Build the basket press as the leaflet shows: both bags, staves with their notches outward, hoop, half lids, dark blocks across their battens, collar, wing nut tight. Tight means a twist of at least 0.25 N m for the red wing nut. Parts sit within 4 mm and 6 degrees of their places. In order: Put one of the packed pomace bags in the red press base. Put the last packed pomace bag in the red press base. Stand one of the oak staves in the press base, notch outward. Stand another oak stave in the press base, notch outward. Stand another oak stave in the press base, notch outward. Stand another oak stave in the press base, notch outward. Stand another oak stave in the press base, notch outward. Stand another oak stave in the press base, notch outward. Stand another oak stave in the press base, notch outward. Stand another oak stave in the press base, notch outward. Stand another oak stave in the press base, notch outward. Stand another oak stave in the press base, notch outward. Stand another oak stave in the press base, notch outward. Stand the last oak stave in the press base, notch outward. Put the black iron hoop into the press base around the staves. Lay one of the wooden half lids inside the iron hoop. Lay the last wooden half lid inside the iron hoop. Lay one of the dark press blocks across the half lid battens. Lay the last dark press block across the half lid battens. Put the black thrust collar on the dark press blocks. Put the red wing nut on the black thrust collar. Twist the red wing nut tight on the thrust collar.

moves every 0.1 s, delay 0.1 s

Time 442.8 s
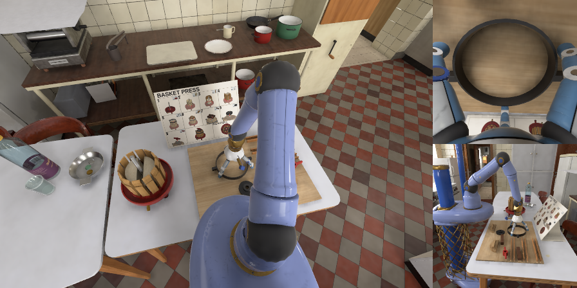C554 R522700368500600500402500520142t500403637i581547639m419547640e535562341 E487554

Rt500505503i496498503m501499501
Rt500504503i501500500
Rt500505503
hold
Rt500501500i495497503m505497503
Rt500509503i484491507m517490508
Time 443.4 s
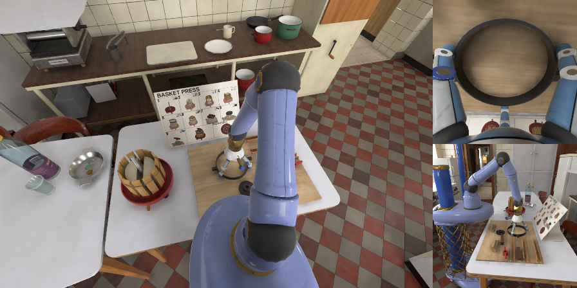C554 R522700368500600500402500520142t500411643i580546641m420546641e535562341 E487554

Rt500518506i472484510m529483510
Rt500523507i467482510m534481510
Ri468482509
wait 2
R500486500
R498470499
R489456497500501500500
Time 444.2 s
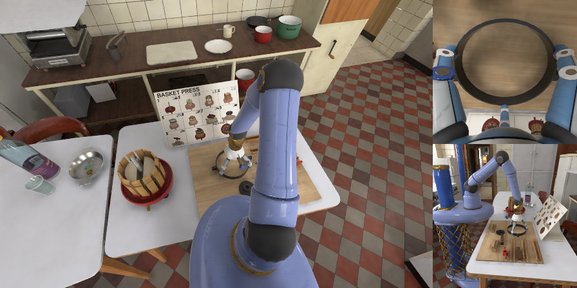C554 R522696367500600500402500520142t500413643i577544642m422544642e536560339 E487554

R477449495
R465451492500501500500
R456457489
R452461488499501500500
R450462488499502500500
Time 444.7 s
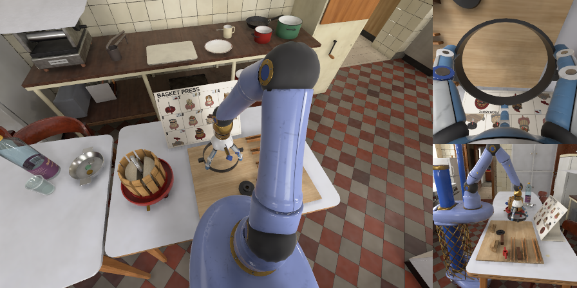C554 R505671363500600500403500523142t500413643i577544642m422544642e532544323 E487554

R449462487
R450463487500502501500
R451463488
R450462488499501500500
R449462487499502500500
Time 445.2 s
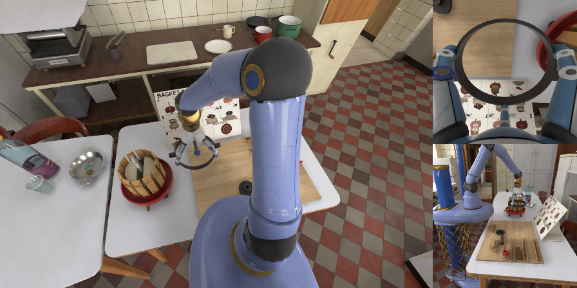C554 R477650356500600500404500527142t500414643i577544642m423544642e522537311 E487554

R450464487500502501500
R451468487500502501500
R451474487
R449486487500501501500
R448498487500502501500e474515515
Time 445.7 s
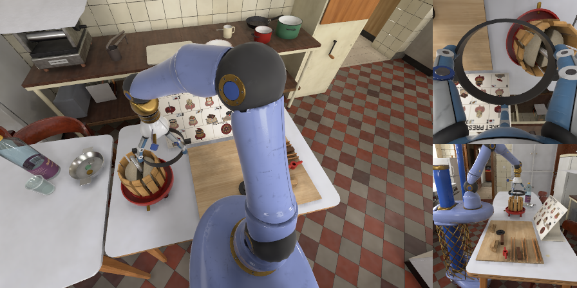C554 R450634349500600500405500530142t500414643i577544642m423544642e513537308 E487554

R451512487500502501500
R458523489500502501500
R466526490
R473523492
R486517496500500501500
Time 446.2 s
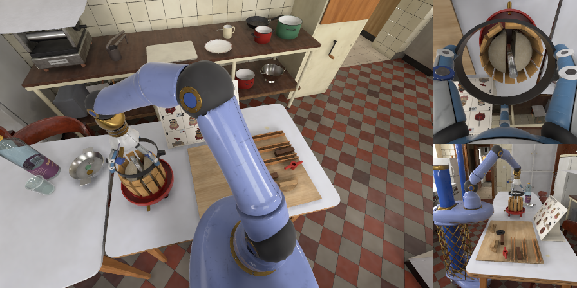C554 R426643342501600499406501533142t500414643i577544642m423544642e497548316 E487554

R496511499
R500506500
R501503500
hold
R501499500
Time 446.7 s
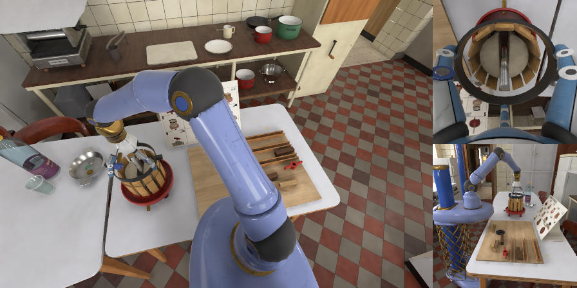C554 R424649342500600499406500533142t500414643i577544642m422544642e493551317 E487554

Rt499521506i470481509m533483509
hold
hold
R501502500501500500500
R501505500501500501500
R501506499501500501500
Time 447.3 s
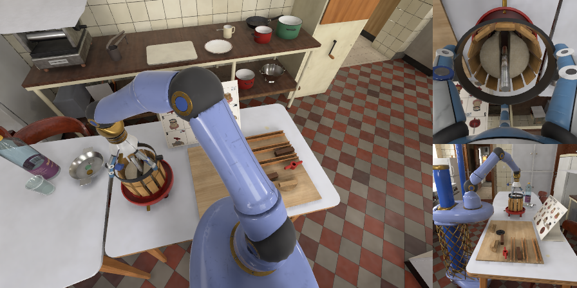C554 R424650342500600500406500533142t500413643i577543642m423544642e492551317 E487554

R501506500
R501508500
R501510500
R500511500i468483509m531483509
R500511499
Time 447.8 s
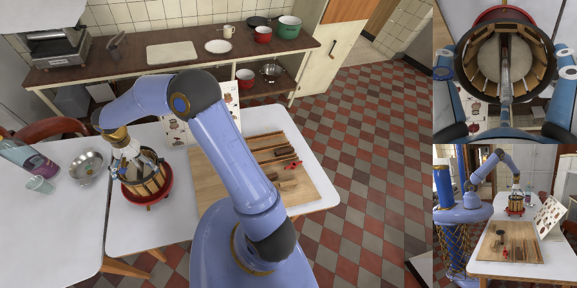C554 R424655342499600501406499533142t500413643i577543642m423544642e491553318 E487554

R501510499
R501509500
R500505500
R500501500
hold
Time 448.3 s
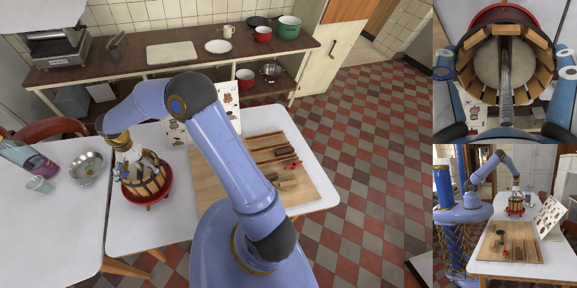C554 R424660342499600502406499533142t500413643i577544642m423543642e490555319 E487554

hold
R500501500t500511504i485491506m516492506
Rt500499500i500500501m500500501
Ri501500500m499500500
Rt500499499i501501499m499500499
Rt500499499i500500499m500500499
Rt500498498i501501498m499501498
Rt500490492i507504493m493505493
Rt500490493i508505493m492506493
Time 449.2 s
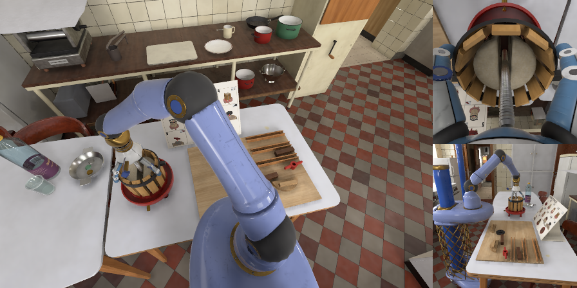C554 R424660342499600501406499533142t500409641i580546640m419545640e490555319 E487554

Rt500493496i505503496m495504496
Rm499501499
hold
hold
R500485500
R502468501
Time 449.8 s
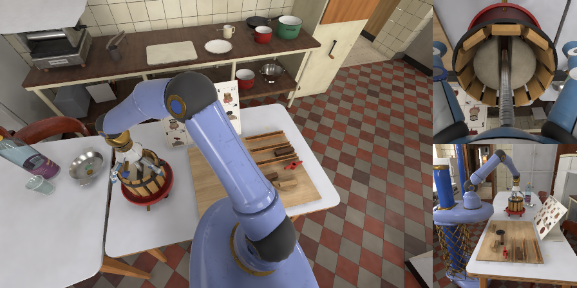C554 R424660342499600501406499533142t500400635i586549635m414549635e490555319 E487554

R508456503500502500500
R515451507500504500500t500504503i498499502m502499502
R529456513500508499500t500510507i493496506m506497506
R542466517499511499500t500513509i490495508m509495508
R549480518499513500500t500512508i490494508m510494508
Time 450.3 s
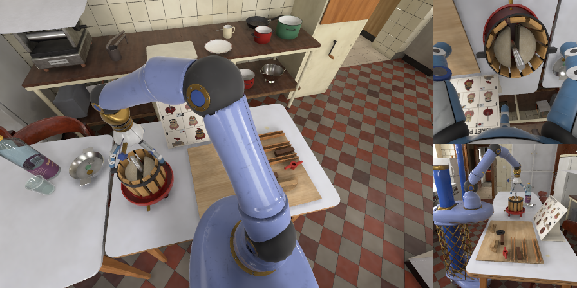C554 R434636346499600502409498542142t500407640i583547638m417548638e500544313 E487554

R552493518499514499500t500511505i490494507m511493507
R552508516499513499500t500509503i490494505m511494505
R550521514500513499500t500507501i489494503m510494503
R551529511500514499500i491495501m509495501
R552532509499514499500t500503500i490494500m510494500
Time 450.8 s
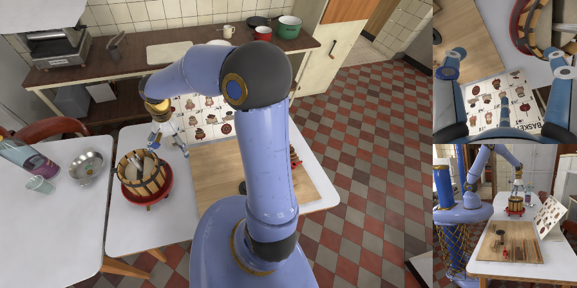C554 R462639355499600501423499564138t500423647i566538647m433538647e514537308 E487554

R552532507500513499500t500504500i491495500m510495500
R552533505500513500500t500509500i491495500m510495500
R553533503500514500500t500509500i490495500m510495500
R553533501500514499500t500509500i490495500m510494500
R552533499500513499500t500508500i490494500m509494500
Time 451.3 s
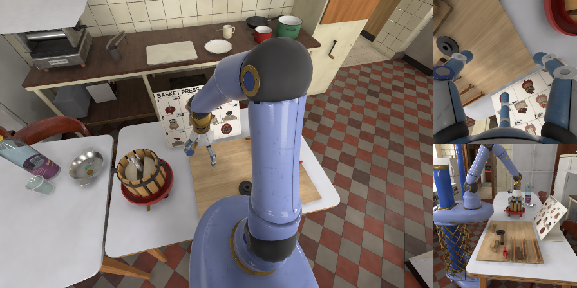C554 R491658358499600500442499582108t500433647i552530647m449530647e522537310 E487554

R552532497500513500500t500508500i490494500m510494500
R553532495500514500500t500508500i490494500m510494500
R552532494500513499500t500509500i490494500m510494500
R550531492500512499500t500509500i490494500m510494500
R546529491500512499500t500509500i489494500m511494500
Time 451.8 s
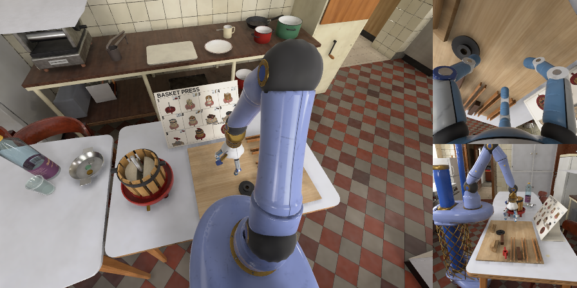C554 R520677355499600500465500594077t500446647i537522647m463521647e530541319 E487554

R536522492500510499500t500509500i490494500m510495500
R524514494500506499500t500512499i495497499m505497499
R513507497501503499500t500512500i497498500m503498500
Rt500513500
R500500500500500500500t500502499i495497499m505497499
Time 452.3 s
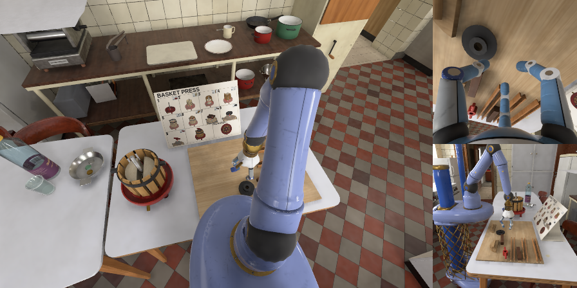C554 R535686352500600500477500597050t500463647i527516647m473516647e537547326 E487554

Rt500508497i487492495m513492495
Rt500503499i498499499m502499499
Rt500509498i495497498m505497498
Rt500500502i507504503m493504503 B494503500
B484507501
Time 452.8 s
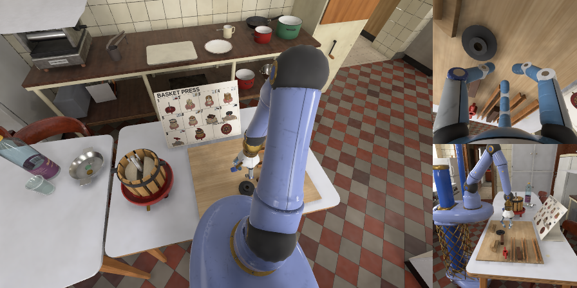C554 R535686352500600500477500597032t500473645i520511644m481511644e538547326 E487554

B474512501
Rt500499500 B465516501
Rm499501500 B460518501
B458519501
B459519501
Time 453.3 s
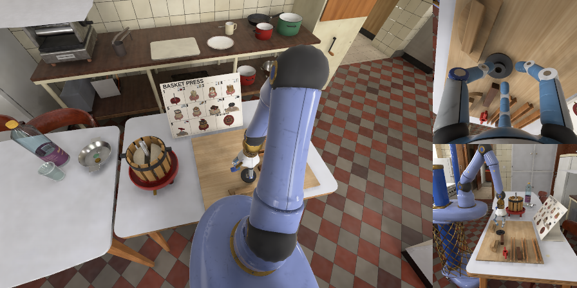C554 R535686352500600500477500597043t500470647i525515647m475515647e538547329 E487554

B463517501
B469513501
B479509501
B490505501
hold
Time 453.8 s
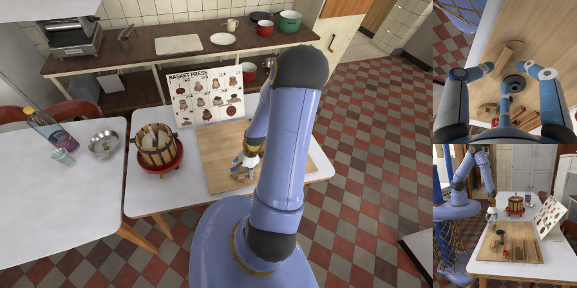C554 R535686352500600500477500597043t500470647i525515647m474515647e538547327 E487554

hold
hold
hold
hold
R503498502
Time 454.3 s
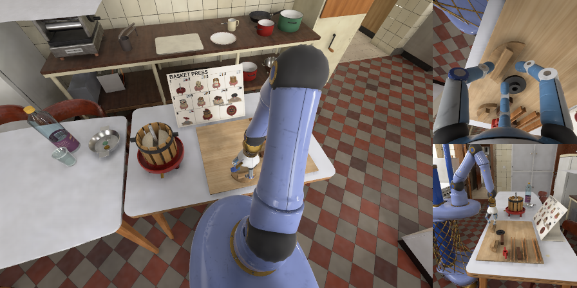C554 R535686352500600500477500597043t500470647i525515647m474515647e538547326 E487554

R504497502500501500500
R503502501
R501507501
R500506501
R500503500
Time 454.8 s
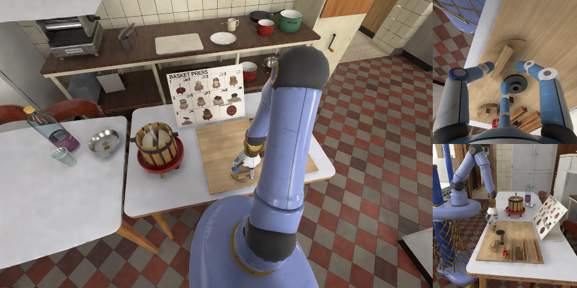C554 R536687353500600500478500598043t500470647i526515647m474515647e538548327 E487554

R500502499
hold
hold
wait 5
R501507499
R502514498
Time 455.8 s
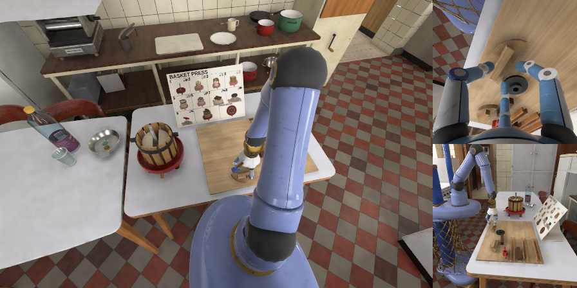C554 R536688353500600500478500598043t500470647i526515647m474515647e538548328 E487554

R502515499
R501514500
R500509500
hold
hold
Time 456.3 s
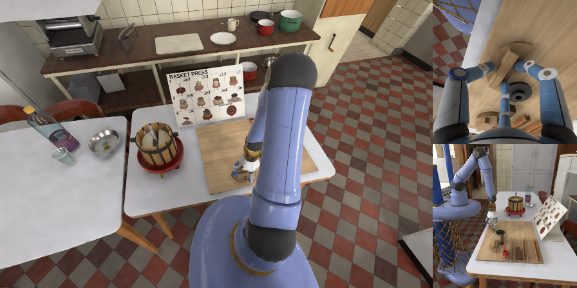C554 R537695352500600500478500598043t500470647i526515647m474515647e538554334 E487554

Rt500503500i497498500m503498500
Rt500505500i495497500m505497500
Rt500505500i495497500
Rt500505500i495497500m505497500
Rt500505500i495497500m505497500
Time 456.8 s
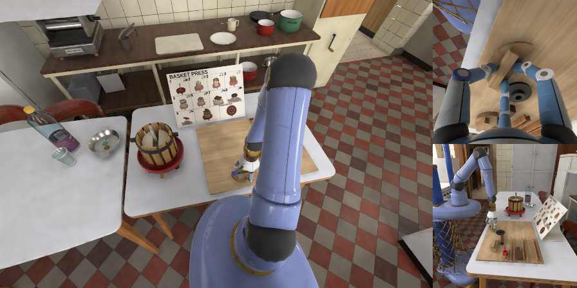C554 R537695352500600500478500598033t500475647i521512647m479512647e538554334 E487554

Rt500505500i495497500m505497500
Rt500505500i495497500m505497500
Rt500500499i499499500m505497500
Rt500499499m506496499
Ri500500499m506496499
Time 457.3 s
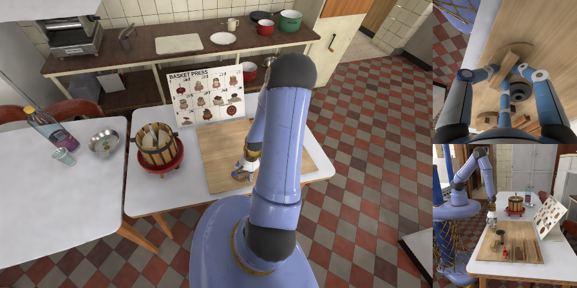C554 R537695352500600500478500598024t500478647i517510648m485510648e538554334 E487554

Rt500504499i495497498m503497498
Rt500510497i489493495m507495496
Rt500515494i484490491m512491491
Rt500515494m514490491
Rt500515493i491491494m510489493
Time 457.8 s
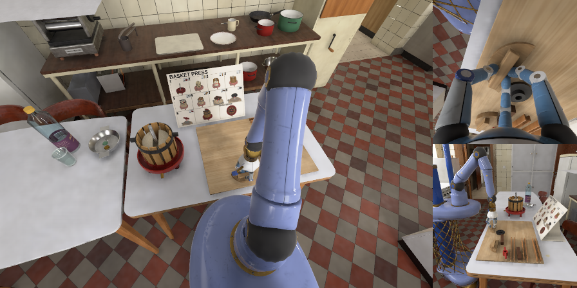C554 R537695352500600500478500598013t500479646i508508644m492508644e538554334 E487554

Rt500514494i491491494m510491493
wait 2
R500485500500499500500
R498469501500498500500
R486461504500493500500
R473460509500487499500
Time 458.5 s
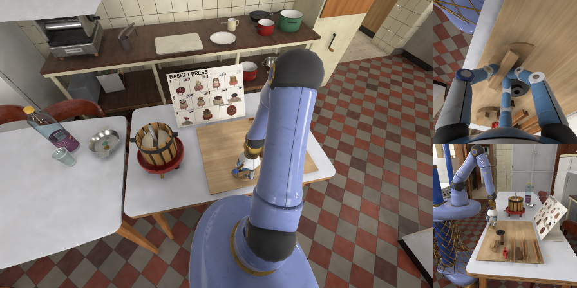C554 R536688353500600500477500597011t500479647i507507644m494508644e538548328 E487554

R460464514500481499500
R450470516499477500500
R447474517499475500500
R446475518500474500500
R446475518500474500500
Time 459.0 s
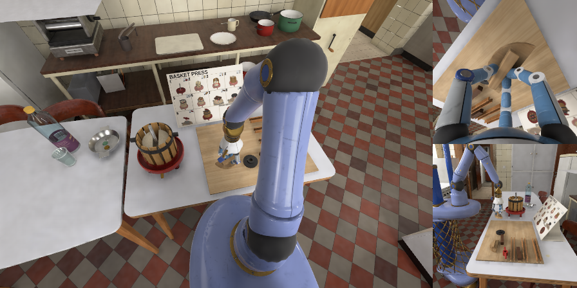C554 R514670360501600500443501582011t500479647i507507644m494507644e530540317 E487554

R446475518500475500500
R446475517500475500500
R446474517499474500500
R446475517499474500500
R446475518500475500500
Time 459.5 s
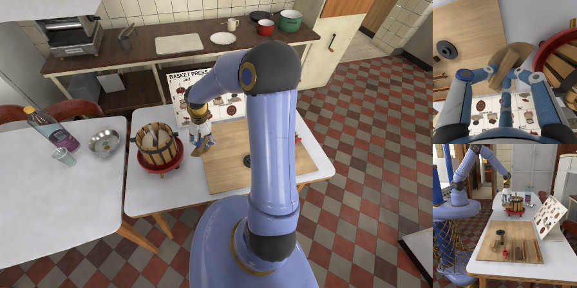C554 R484655370503600500411503545011t500479647i507507644m494507644e522542320 E487554

R447475518500475500500
R447476517500475500500
R451478516500477500500
R454482515500479500500
R463494509500486500500
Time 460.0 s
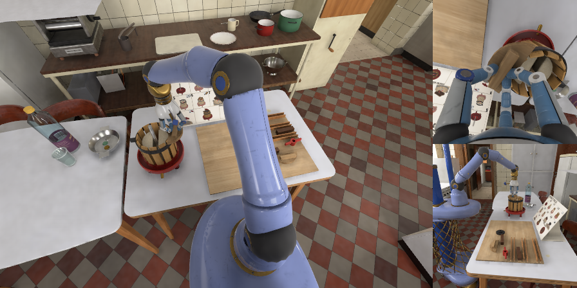C554 R454641379504600500400504498011t500479647i507507644m494507644e509552329 E487554

R473506503500493500500
R486510501501497500500
R496509500
R500506500
R501504500
